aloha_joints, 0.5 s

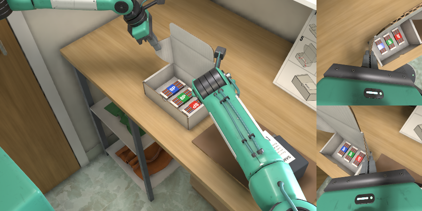R joints 90 40 -91 103 66 -54 34, 698 -97 143, 55 36 -75, 58 -81 4, 2. L joints 106 36 -107 87 99 -60 3, 724 161 158, 31 -25 -92, -70 -71 -4, 2. Torso joints 547. Base. Camera 122 -513 909, 42 50 -76, 69 -72 -9
[1.842, 0.635, -1.868, 1.510, 1.729, -1.048, 0.060, 0.02, 1.576, 0.695, -1.591, 1.789, 1.150, -0.944, 0.599, 0.02, 0.547, 0.000, 0.000, 0.000]

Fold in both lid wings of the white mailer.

[1.916, 0.613, -1.993, 1.776, 1.260, -0.985, 1.103, 0.00, 1.512, 0.513, -1.620, 1.911, 0.594, -1.395, 1.474, 0.00, 0.547, 0.000, 0.000, 0.000]
